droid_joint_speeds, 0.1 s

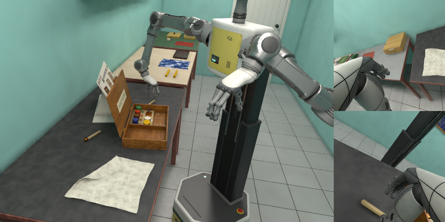R joints 43 92 -121 87 -25 46 7, 223 -569 76, 4 -4 -100, -51 86 -5, 44, tips 14 20 134, 26 81 136, 7 81 135, -11 43 71. L joints 12 73 15 133 70 -94 40, 504 447 486, 0 0 -100, -100 0 0, 104, tips 9 10 133, 25 -112 135, 7 -113 135, -11 -113 131. Torso joints 899. Base. Camera 1078 996 868, -48 -75 -46, -86 51 6

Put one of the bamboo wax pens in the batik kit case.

[-0.14, -0.09, 0.07, -0.04, 0.13, -0.11, -0.15, 0.66, 0.000, 0.010, 0.000, 0.000, -0.011, 0.000, 0.000, -0.011, 0.000, 0.000, 0.000, 0.000, 0.00, 0.00, 0.00, 0.00, 0.00, 0.00, 0.00, 0.00, 0.000, 0.000, 0.000, 0.000, 0.000, 0.000, 0.000, 0.000, 0.000, 0.000, 0.000, 0.000, 0.000, 0.000, 0.000, 0.00]
